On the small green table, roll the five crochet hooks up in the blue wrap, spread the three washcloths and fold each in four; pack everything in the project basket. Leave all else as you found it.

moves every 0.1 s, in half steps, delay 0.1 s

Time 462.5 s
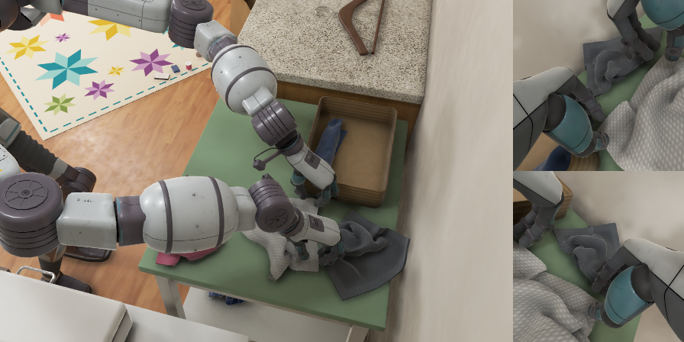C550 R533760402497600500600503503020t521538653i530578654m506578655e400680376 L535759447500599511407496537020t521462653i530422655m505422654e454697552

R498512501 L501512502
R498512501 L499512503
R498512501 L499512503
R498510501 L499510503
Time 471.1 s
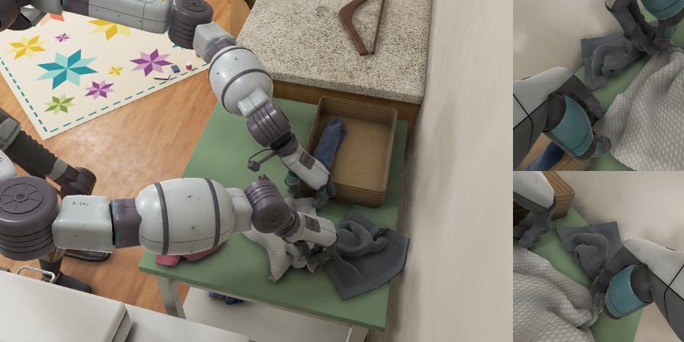C550 R531761402497600500600503503000t521556650i530567654m507563652e399680374 L532762449501599511407497537034t521469654i530415655m506415655e453700555

L500510500
L500508500
hold
hold
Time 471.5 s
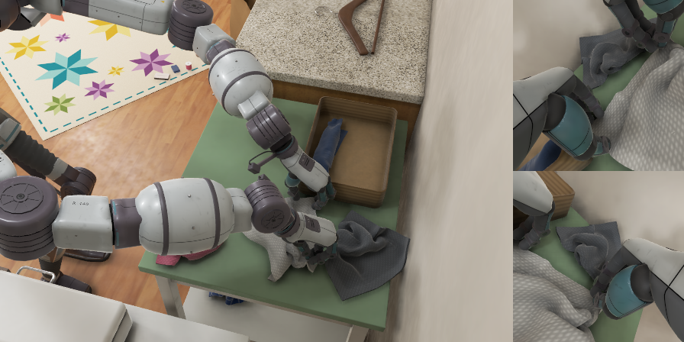C550 R531761402497600500600503503000t521556650i530567654m507563652e399680374 L533764449501599511407497537034t521469654i530415655m506415655e453701555

hold
L500502500i500501500m500501500
L498506501
L498508501
L501508502
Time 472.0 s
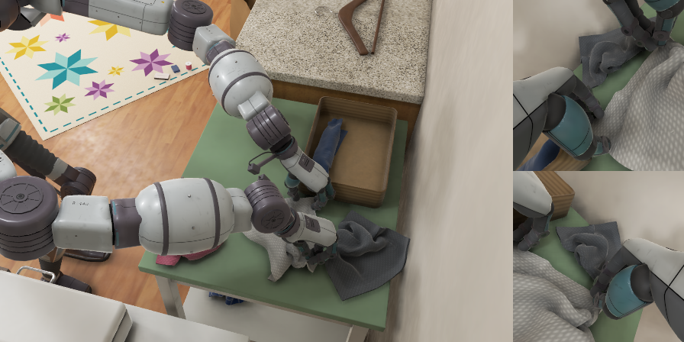C550 R531760402497600500600503503000t521556650i530567654m507563652e399680374 L533764449501599511407497537034t521469654i530415655m506415655e453701555

L501508502
L500510500
hold
hold
Lt500497499
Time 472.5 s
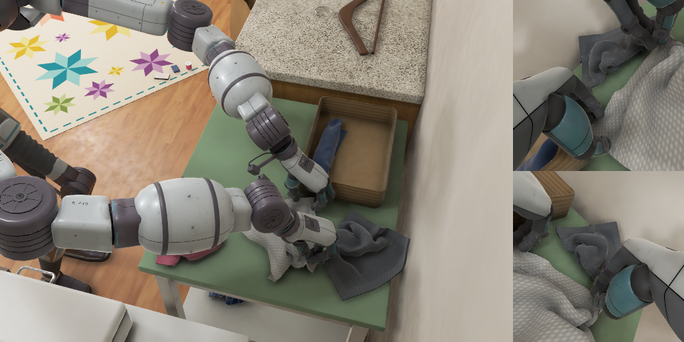C550 R530760402497600500600503503000t521556650i530567654m507563652e399680374 L533765449502599511407497537033t521469654i530416654m506416655e453702555

L499510503t500493499i500502500m500502500
Lt500490498i500504499m500503499
Lt501490498i500506499m500504499
L500510500t501487496i500509498m500505498
Lt501489497i500509498m500505499
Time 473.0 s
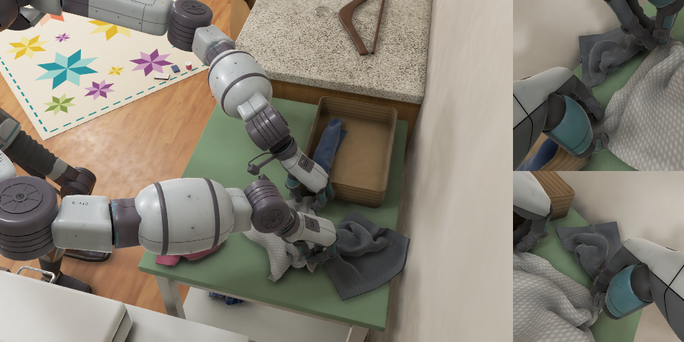C550 R531760402497600500600503503000t521556650i530567654m507563652e399680374 L533765449502599511407498537021t522460652i530419654m506418654e453702555

Lt501485495i500511497m500506498
Lt501490497
L498506501t500494498i500505499
L498508501t500498500i500503500m500501501
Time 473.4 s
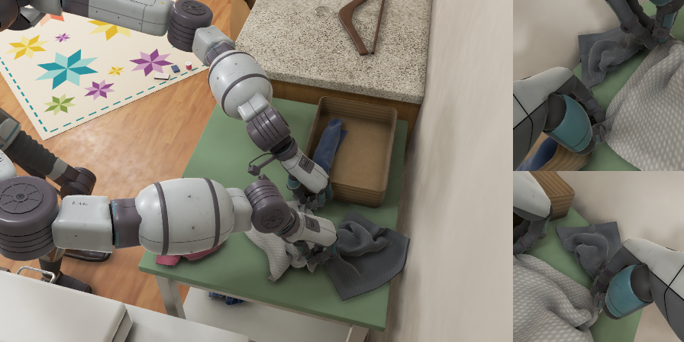C550 R531760402497600500600503503000t521556650i530567654m507563652e399680374 L533766449501599511407497537003t523449649i530427652m506425652e453702555

Lt500501501i500501500m500500501
Lt499503502i500500501m500499502
L500510500t499504502i500499501
Lt499504502
Lt500499500i500501500m500502500
hold
Lt501492497i500505499m500503499
Lt501489497i500507499m500504499
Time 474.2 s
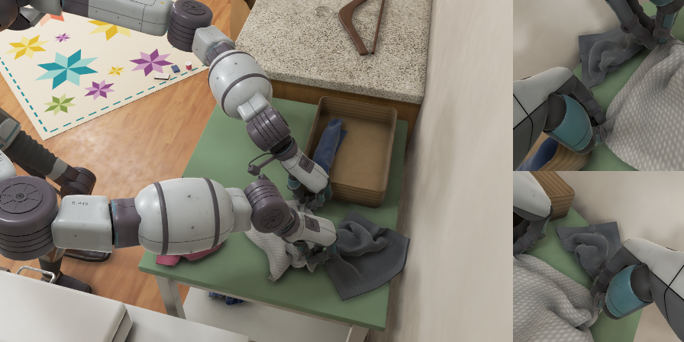C550 R531760402497600500600503503000t521556650i530567654m507563652e399680374 L533765449502599511407498537004t522452651i530428652m506427653e453702555

Lt502484494i500510497m501505498
L498510501t502483494i500511496m501505498
L498510501t502482493i499512496m500505498
hold
hold
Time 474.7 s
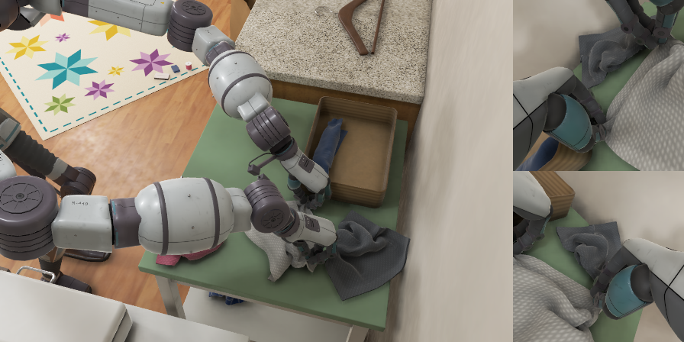C550 R531760402497600500600503503000t521556650i530567654m507563652e399680374 L533765449502599511407498536000t522450651i530429653m506431652e453702555

Lt502482493i500513496
Lm501504499
Lt502481493
Li500514495m500505499
Lt502480492m500505498
L498510501
Lm501505498
L500510500
hold
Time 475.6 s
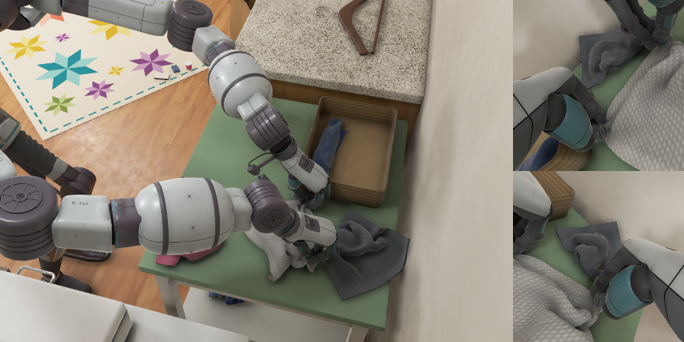C550 R531760402497600500600503503000t521556650i530567654m507563652e399680374 L533765449502599511407498536000t522450652i530430653m506432653e453702555

Li499514495
Lt502479492
hold
L499508503i500515495
R500500500 L499506503m500506497
R500496500 L498502501i500515494
R500492500 L498496501t503478491i500515494
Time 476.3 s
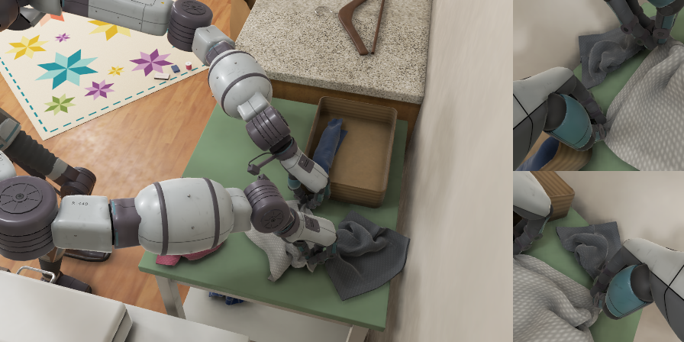C550 R530760402497600500600503503000t521556650i530567654m507563652e399680374 L533765449501599511407497537000t522450652i529430654m506432653e453702555

R500490500 L498488501
R498490501 L497480499
R498488501 L497476499499498503500
R497488499 L497476499m500505498
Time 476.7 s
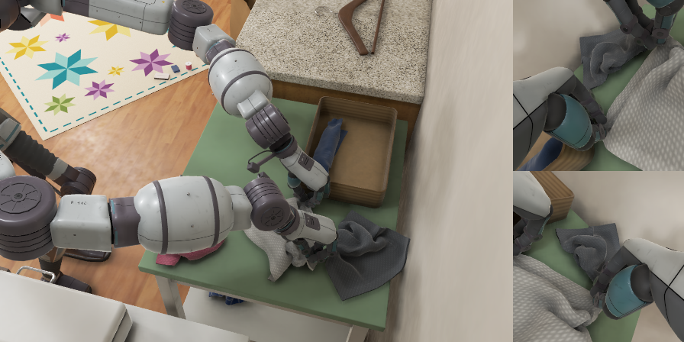C550 R530758403497600500600503503000t521556650i530567654m507563652e398679373 L532763449501599511407497537000t522450652i530430654m506433653e453701555

R497488499 L497476499
R498488501 L497476499
R499488503 L497476499i499515494
R498490501 L497480499
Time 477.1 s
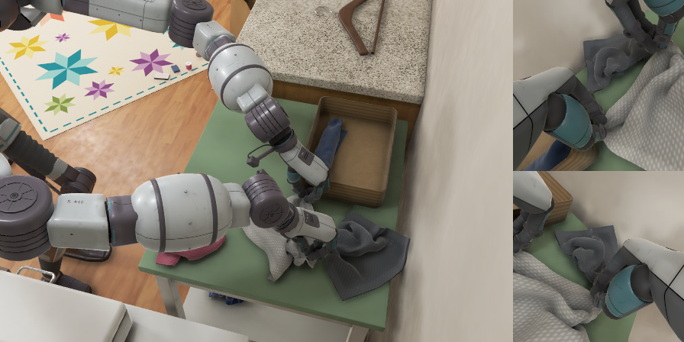C550 R530756402497600500600503503000t521556650i530567654m507563652e398678373 L531758449500599511407496536000t522450652i530430654m506434653e453699556

R498492501 L499484498
L500490500
R500498500
hold
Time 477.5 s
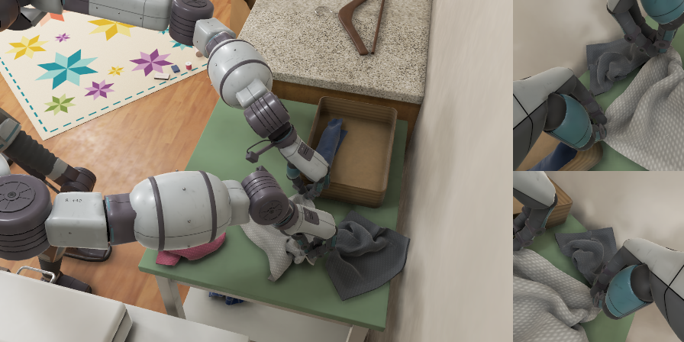C550 R530754403497600500600503503000t521556650i530567654m507563652e397677372 L531754449500599511407496536000t522450652i530431654m506434653e454698556

L500500500
hold
hold
R496492502 L496494502500502500500
R492484502500502500500 L495486503e504486507
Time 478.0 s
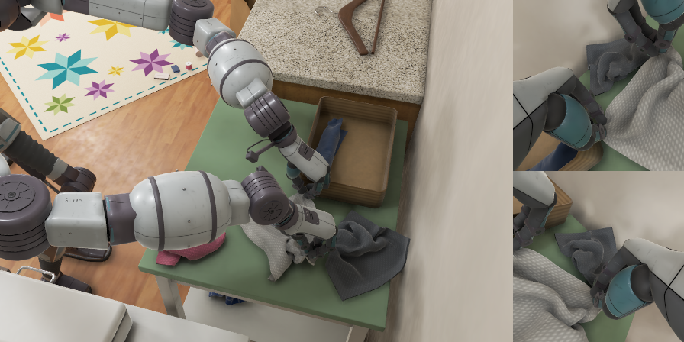C550 R530754403497600500600503503000t521556650i530567654m507563652e397677372 L531754449500599511407496536000t522450652i530431654m506434653e454698556

R485474501 L491474505500502500500
R480468501500504500500 L487466505500504500500
R476460502500506500500 L482460505500506500500
R473454505 L482452505501506502500
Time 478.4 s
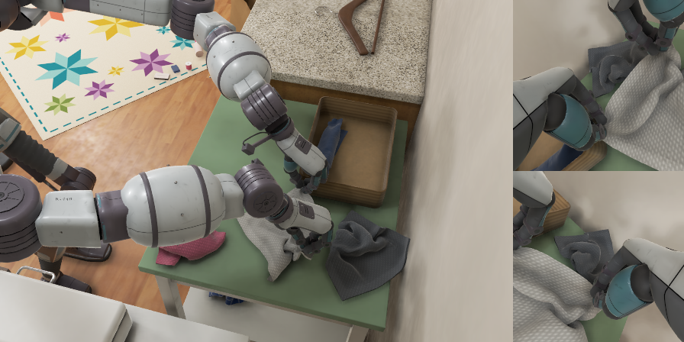C550 R526748403497600500600503500000t521556650i530567654m507563652e395674370 L529748450500599511408496538000t522450652i530430654m506434653e455695558

R472450506501504502500 L481450508501506502500
R472450506501506502500 L480450506
R472450506498506501500 L481450508500504500500e505474518
R472448506498506501500 L481448508500506500500e506468520
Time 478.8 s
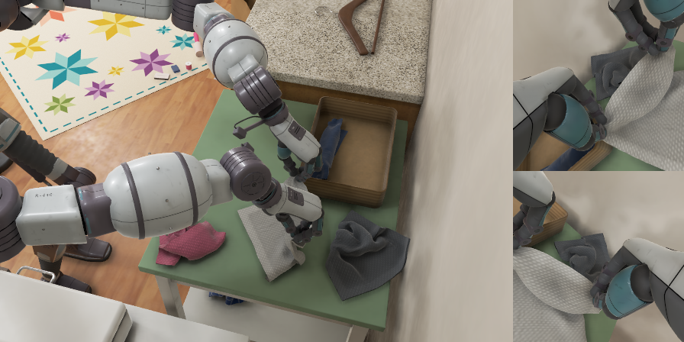C550 R520737404497600500600503497000t521556650i530567654m507563652e390669365 L525738451501599511409496541000t522450652i530430654m506434653e455692562

R471450509501504502500 L481448510
R472450511501504502500e479470486 L482450514499504503500
R475452513e484468491 L483450516
R477452517500502500500 L485450519499502503500
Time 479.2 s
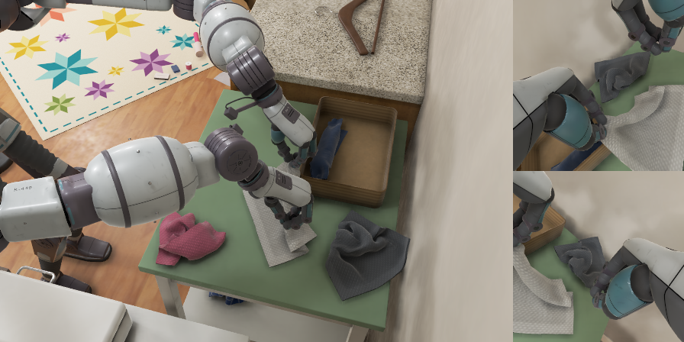C550 R514727406497600500600503493000t521556650i530567654m507563652e385663362 L521726453501599510411496545000t522450652i530430654m506434653e456686567

R478450518500502500500 L488448520496502502500
R475452518t503517492i499485494m500498499 L486450521
R476452519501502502500t502510495i500490496m499500500 L486450521499500503500
R477452521t501502498i500495498m499503501 L487450523499500503500
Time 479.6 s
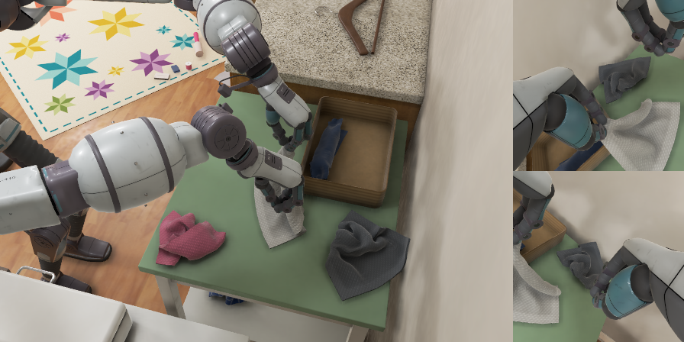C550 R509716410497600500600503492000t521556650i530567654m506563652e382658360 L518716458501600508411497546000t522450652i530430654m506434653e456682572

R480456526t500495500i500500501m499505502 L489454526
R484460534t500494501i500502501 L493458533496502502500
R491470543500502500500 L498468544e496482543
R499480550t500495502i500500501m500499501 L505482552
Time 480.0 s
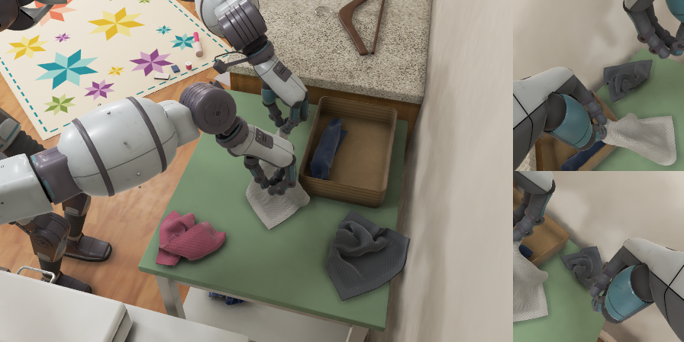C550 R505707416497600501600503491000t521550651i530568654m505568653e381654360 L515706464499600506412497546000t522450652i530430654m506434653e456679577

R507490555t500497502i500497501m500497501e525486521 L510490558500500500500
R510496558e529484525 L514496556
R510500558500502500500t500502501i500497499m500498500 L514500556500502500500
R509502556499502498500t500503500 L514502556
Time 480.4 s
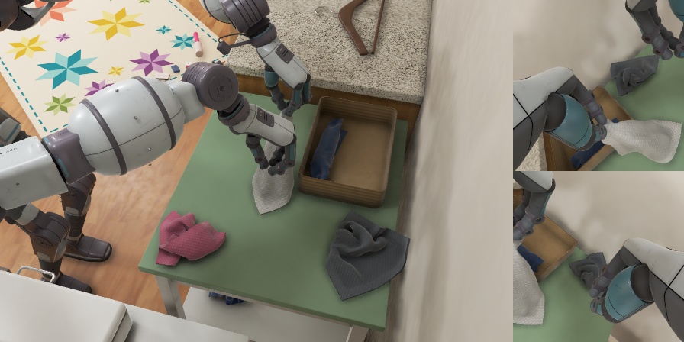C550 R507705428497600501599503490000t521547653i531566656m505566655e386651364 L517704476500600506412497547000t522450652i530430654m506434653e454677588

R509502556t500504500 L511500555
R509500556t501505498i499495498m501498499 L511498555499502498500
R509500556499502498500t502515494i499488495m501494497 L514500556
R511500555t504524490i498482493m501491496 L515500558
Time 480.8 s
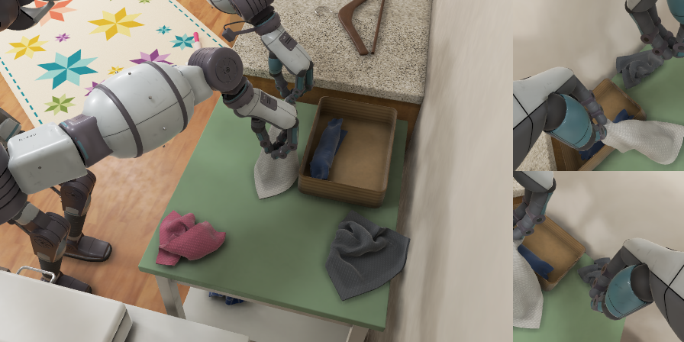C550 R509705440498600500599502489000t521550653i530564654m506564654e393650370 L520704488501600506412498548000t522450652i530430654m506434653e451678597

R510500558t503518493i499486494m500494497 L513500554
R512500557t502509496i500492497m500498499e529490532 L514500556497502499500e483498545
R509500556t502501499i502497499m500501501 L511500555
R509500556501502497500t501498500i501500500m500502501 L512500557
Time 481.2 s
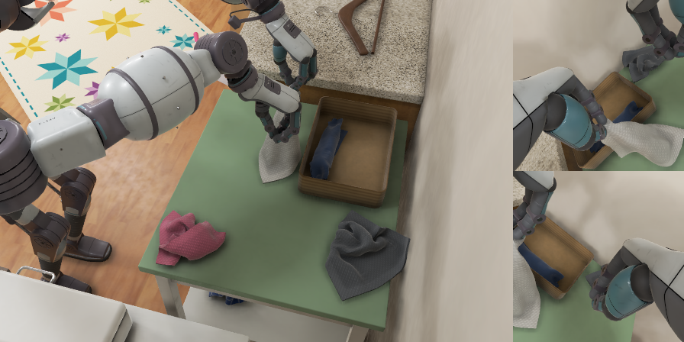C550 R511705452499600500599501489000t520551652i530563654m506561653e399649376 L523704499501600505413499549000t522450652i530430654m506434653e448679607

R508500550t501498500i500501500 L512498548
R507502539 L509500538
R506500528 L506500528
R503500519t502510497i500493498m500497499 L504500520501500497500
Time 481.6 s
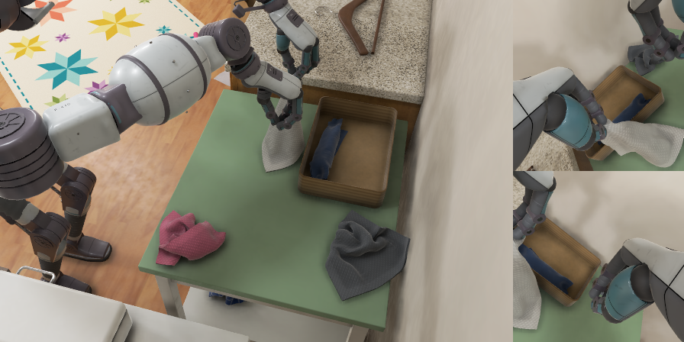C550 R513705462500600500599500488000t520549652i530564654m506563654e405648383 L525704509501600505413499549000t522450652i530430654m506434653e444680614

R501500511t503521492i499486494m501494497 L504500512
Rt503523491i499485493m501493496
Rt502514495i499491496m500496498
Rt501505498i499496499m500499500
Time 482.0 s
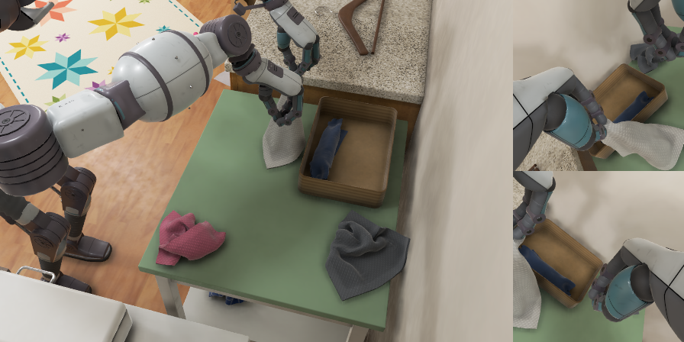C550 R513705464500600500599500488000t520553651i532562654m506561653e406648385 L526704511503600505413500549000t522450652i530430654m506434653e443680616

Rt500498500i499501500m500502501
Rt500496501i499501501m500502501
Rt500497500i500501500
hold
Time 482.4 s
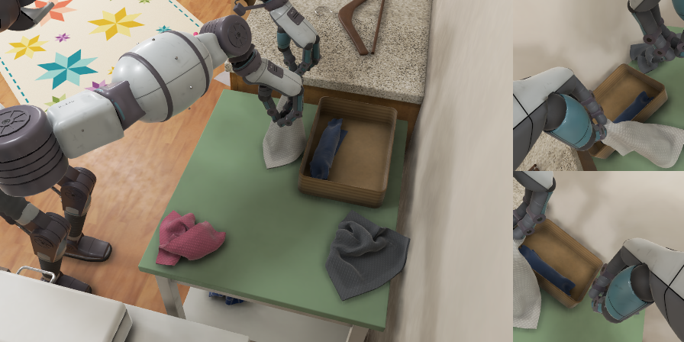C550 R513705464500600500599500488000t520550651i531565655m506563654e406648385 L526704511503600505413500549000t522450652i530430654m506434653e443680616

Rt501508497i499494497m500497498
Rt503519493i499487495m500494497
Rt504525490i498484493m501492496
Rt503517493i498489495m501495497
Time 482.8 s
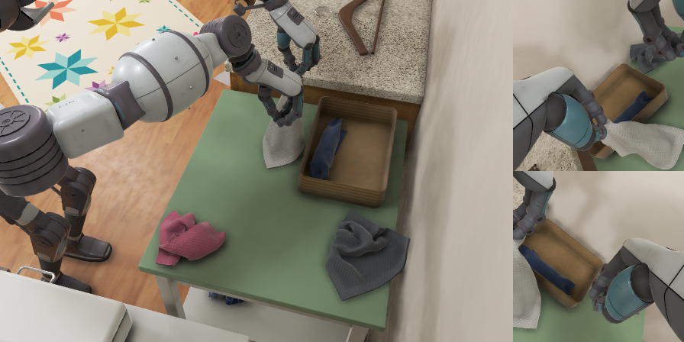C550 R513705464500600500599500488000t520552650i532562654m506561653e406648385 L526704511503600505413500549000t522450652i530430654m506434653e443680616

Rt502509497i498494497m500498499
Rt501501499i499499499m499500500
Rt500495501i500502501m499502501
Rt500495501i500502501m500502501
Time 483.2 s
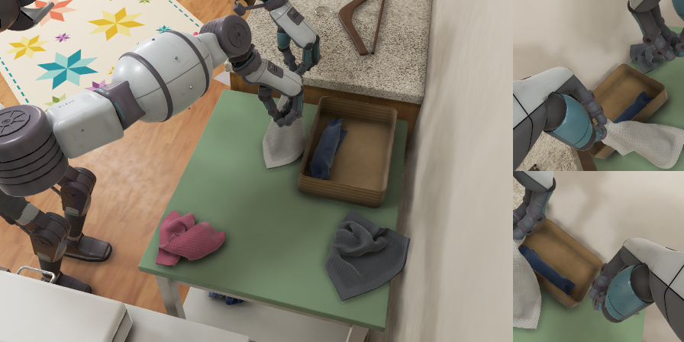C550 R513705464500600500599500488000t520552650i532563654m505562653e406648385 L526704511503600505413500549000t522450652i530430654m506434653e443680616

L498498501500502500500
Rt501504499i499496498m501498499 L496494500498504501500
Rt502516494i498489495m501495497 L493490499498506501500
Rt504525489i498483492m501492495 L488484499498510501500
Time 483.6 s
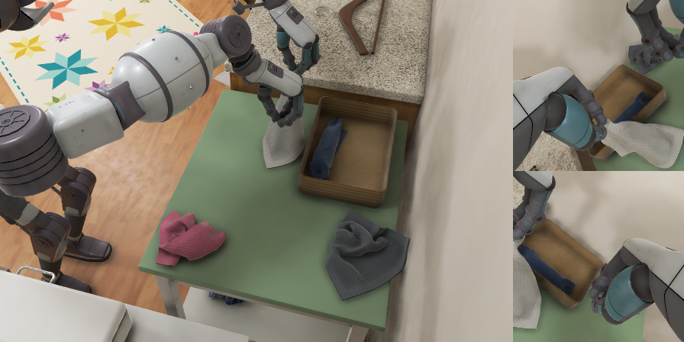C550 R513705464500600500599500488000t520550651i531563654m506563654e406648384 L525704511502600504414500550000t522450652i530430654m506434653e443680616

Rt503520492i499487494m500494497 L483476498498514501500
Rt502511496i498493497m500497499 L480468497496518502500e496484509
Rt501502499i496500500m500499500 L476464497497522504500
Rt500495502i498504502m500501501 L476462497497522504500
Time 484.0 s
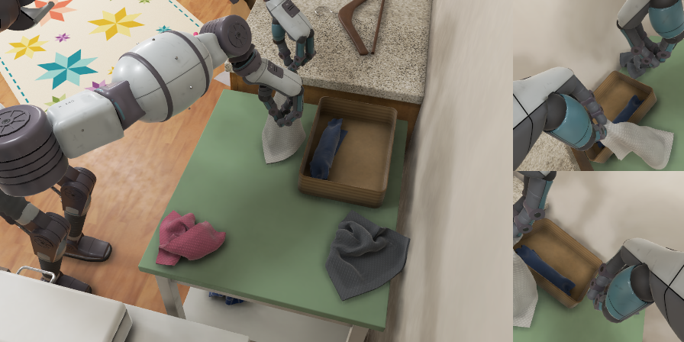C550 R513705464500600500599500488000t520554649i534560653m506562653e406648384 L522699511502600503419500558000t522450652i530430654m506434653e442678618

Rt500494502i499504502m500501501 L474466498497522504500
L477466499495524503500
L478470498495524503500
Rt502511496i499492496m500497498 L484476500499526503500
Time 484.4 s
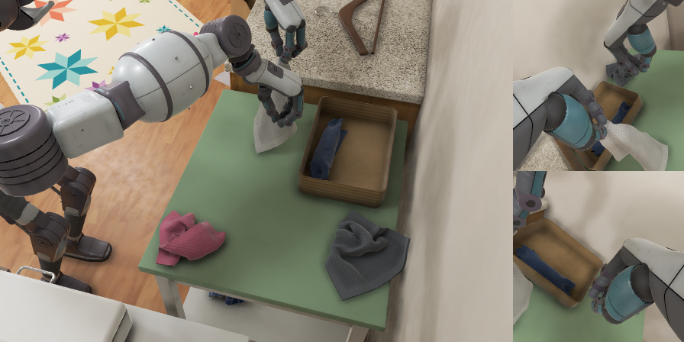C550 R513705464500600500599500488000t520549651i532565655m506563654e406648385 L517691510501600501430500571000t522449652i530430654m506434653e442676619

Rt503522492i498485493m500493496 L488484499501526502500i499516494
Rt504524490i498484492m501492496 L490488498498526501500
Rt503515494i499490496m501495498 L491490500498526501500
Rt502507497i498495498m501498499 L492490502501528502500m501505498
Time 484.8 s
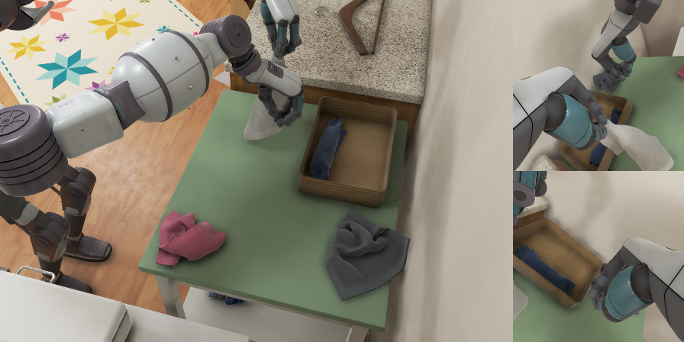C550 R513705464500600500599500488000t520554650i533561653m506562653e406648385 L513687510500600499447501585000t523449652i531431654m506434653e442676619

Rt500499500i498500500m500501500 L492492502501528502500
Rt500495501i499503501m500502501 L491490500500526500500e503498494
L491492500500526500500e505492493
Rt500497501 L492492502501526502500
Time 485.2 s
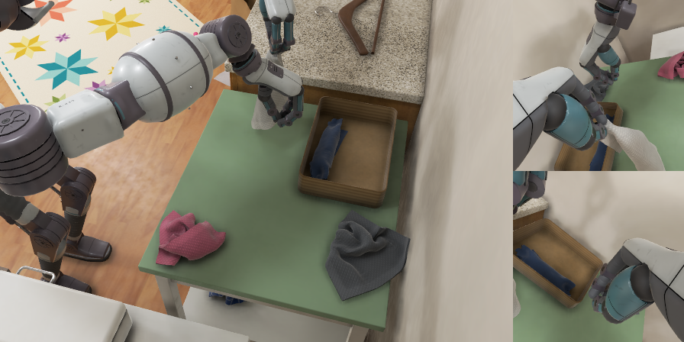C550 R513705464500600500599500488000t520551650i532564654m506563654e406648385 L512686510500600500463500593000t523449652i531431654m507434653e443676617

Rt501504499i499496499m500498499 L492492502499526503500
Rt502516495i499489495m500495497 L493490499498526501500
Rt504525490i498483492m500491495 L493492499500526500500
Rt503519492i499487494m501494497 L494492501500524500500m500505498
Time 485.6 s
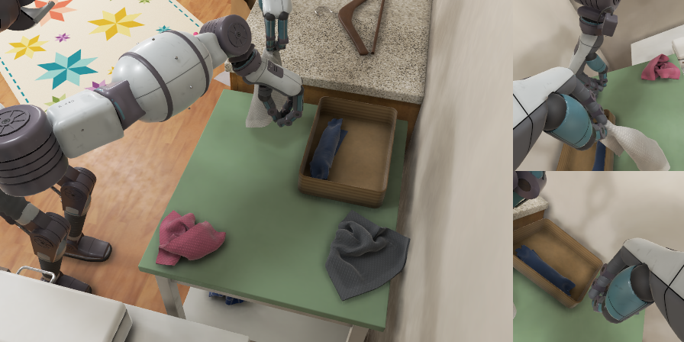C550 R513705464500600500599500488000t520553650i532562654m506562653e406648385 L510684510500600499484501599000t523449652i531431654m507434653e444676615

Rt502510496i498493497m501497498 L494492501500520500500t501478491
Rt501501499i497499500m501499500 L496496500501514502500
Rt500494501i497503501m500501500 L498498501501508502500
Rt500494501i499503501m499502501
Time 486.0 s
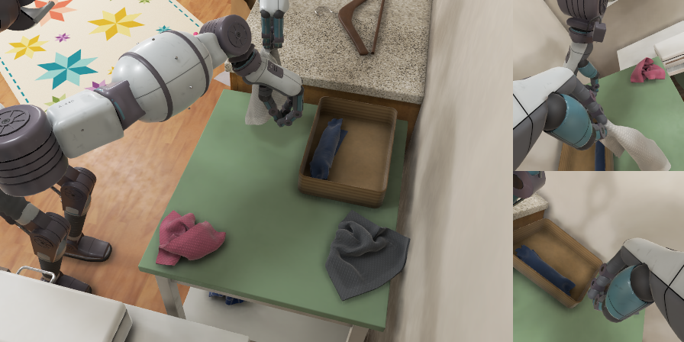C550 R513705464500600500599500488000t520553650i533562654m506563654e406648385 L509682510500600499497501600000t523449652i531430655m506435653e445676612

Rt500495501
hold
Rt501505499i499496499m500498499
Rt502517495i498489495m501494497
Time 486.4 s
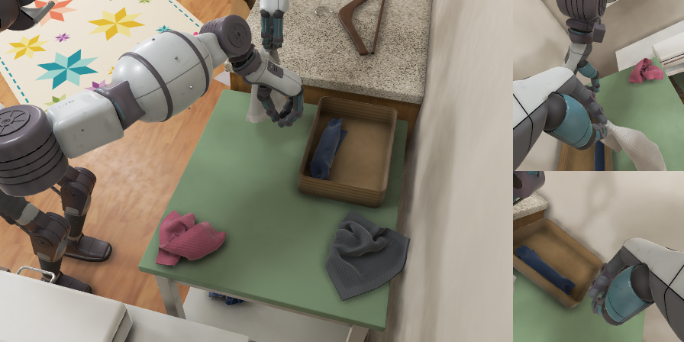C550 R513705464500600500599500488000t520548651i532565655m505564654e406648385 L508682510499600499497501600000t523449652i531430655m506435653e445676612

Rt501495502i499502501m500501501
Rt500495502m500502501
hold
Rt500499501
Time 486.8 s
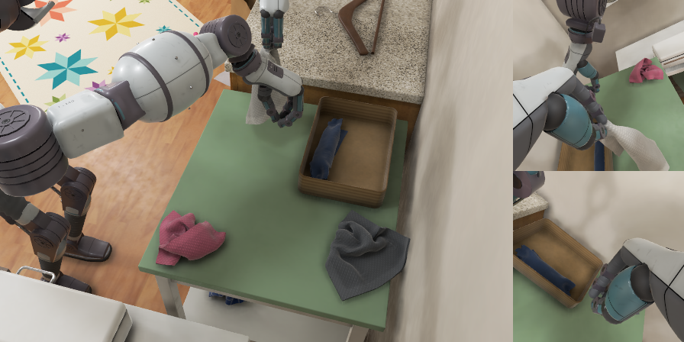C550 R513705464500600500599500488000t520548652i531565655m505564654e406648385 L508682510499600499497501600000t523449652i531430655m506435653e445676612

Rt501501501i500499500
hold
Rt501503500i499499499
Rt501501500i499498499m501499500
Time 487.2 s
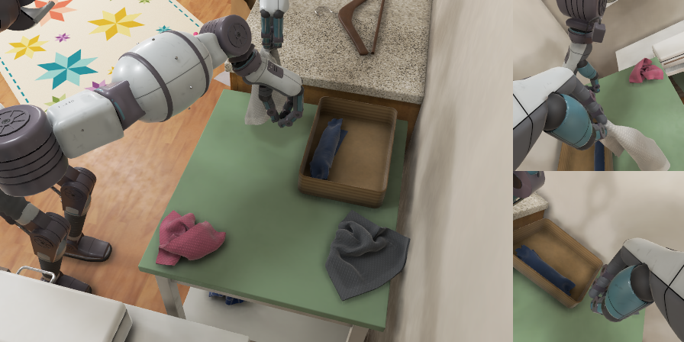C550 R513705464500600500599500488000t521548653i531565655m505564654e406648385 L508682510499600499497501600000t523449652i531430655m506435653e445676612

Rt502512496i499491496m501496498
Rt503521491i499484493m501492496
Rt504526488i499481491m501492495
Rt503517493i499487495m500495498
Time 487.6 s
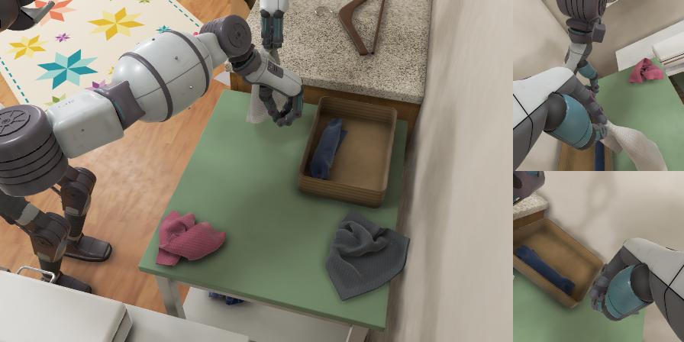C550 R513705464500600500599500488000t521552652i531563654m506561653e406648385 L508682510499600499497501600000t523449652i531430655m506435653e445676612

Rt502509496i501492497m500499499
Rt502502499i504497499m499501501
Rt501496500i501501500m499503501
hold
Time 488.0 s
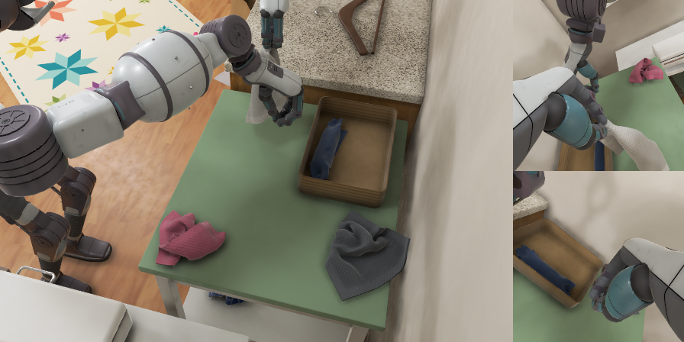C550 R513705464500600500599500488000t520551651i530563654m506561653e406648385 L508682510499600499497501600000t523449652i531430655m506435653e445676612

hold
Rt501505499i500496499m501498500
Rt502516494i499489495m501495497
Rt503525490i499483492m501492496
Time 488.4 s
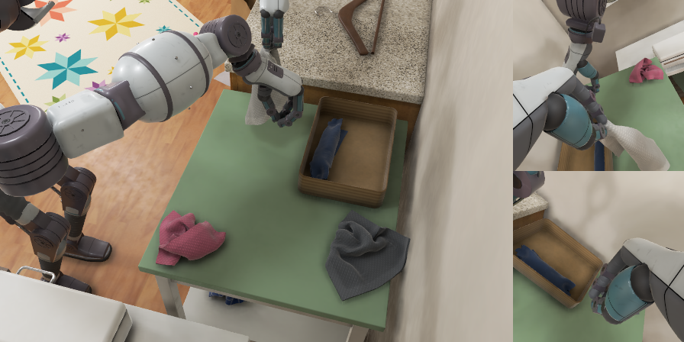C550 R513705464500600500599500488000t521550651i531563654m506563654e406648385 L508682510499600499497501600000t523449652i531430655m506435653e445676612

Rt502516494i499489495m500495498
Rt501507497i497496498m500498499
Rt501498500i495503501m501500500
Rt501493502i498504502m500502501
